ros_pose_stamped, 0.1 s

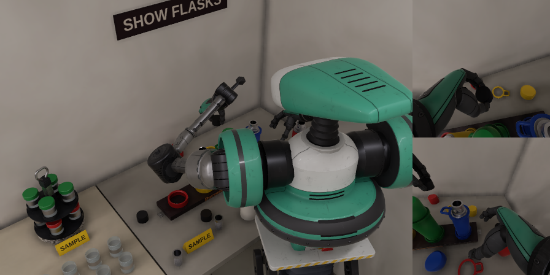R 506 -56 184, -5 51 -86, 100 8 -1, 84, tips 15 -3 124, 24 96 125, 7 96 125, -10 40 66, -22 39 59. L 568 179 233, 16 -19 -97, -76 -65 0, 34, tips 15 -21 124, 23 -71 125, 6 -69 125, -10 -42 56, -22 -41 51. Base. Camera -723 358 1116, 80 -8 -60, -13 -99 -3
right_pose: {position: {x: 0.5063, y: -0.0559, z: 0.1843}, orientation: {x: -0.656, y: -0.707, z: -0.177, w: 0.196}}
right_gripper: {position: 0.0839}
right_thumb: {thumb_x: 0.0147, thumb_y: -0.0028, thumb_z: 0.1242}
right_index: {index_x: 0.0239, index_y: 0.0960, index_z: 0.1252}
right_middle: {middle_x: 0.0067, middle_y: 0.0962, middle_z: 0.1254}
right_ring: {ring_x: -0.0097, ring_y: 0.0402, ring_z: 0.0657}
right_little: {little_x: -0.0215, little_y: 0.0393, little_z: 0.0594}
left_pose: {position: {x: 0.5675, y: 0.1791, z: 0.2327}, orientation: {x: 0.900, y: -0.417, z: 0.115, w: 0.052}}
left_gripper: {position: 0.0338}
left_thumb: {thumb_x: 0.0148, thumb_y: -0.0211, thumb_z: 0.1242}
left_index: {index_x: 0.0230, index_y: -0.0706, index_z: 0.1249}
left_middle: {middle_x: 0.0058, middle_y: -0.0692, middle_z: 0.1250}
left_ring: {ring_x: -0.0105, ring_y: -0.0420, ring_z: 0.0564}
left_little: {little_x: -0.0217, little_y: -0.0415, little_z: 0.0508}
base: {forward: 0.0000, left: 0.0000, turn_left: 0.000}

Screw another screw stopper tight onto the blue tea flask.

right_pose: {position: {x: 0.5272, y: -0.0329, z: 0.1663}, orientation: {x: -0.655, y: -0.677, z: -0.232, w: 0.242}}
right_gripper: {position: 0.0840}
right_thumb: {thumb_x: 0.0148, thumb_y: -0.0023, thumb_z: 0.1242}
right_index: {index_x: 0.0239, index_y: 0.0962, index_z: 0.1252}
right_middle: {middle_x: 0.0067, middle_y: 0.0964, middle_z: 0.1254}
right_ring: {ring_x: -0.0097, ring_y: 0.0403, ring_z: 0.0656}
right_little: {little_x: -0.0211, little_y: 0.0390, little_z: 0.0595}
left_pose: {position: {x: 0.5586, y: 0.1249, z: 0.2513}, orientation: {x: 0.873, y: -0.470, z: 0.114, w: 0.062}}
left_gripper: {position: 0.0189}
left_thumb: {thumb_x: 0.0170, thumb_y: -0.0488, thumb_z: 0.1162}
left_index: {index_x: 0.0224, index_y: -0.0579, index_z: 0.1215}
left_middle: {middle_x: 0.0061, middle_y: -0.0564, middle_z: 0.1209}
left_ring: {ring_x: -0.0107, ring_y: -0.0422, ring_z: 0.0562}
left_little: {little_x: -0.0213, little_y: -0.0415, little_z: 0.0507}
base: {forward: 0.0001, left: 0.0000, turn_left: -0.001}
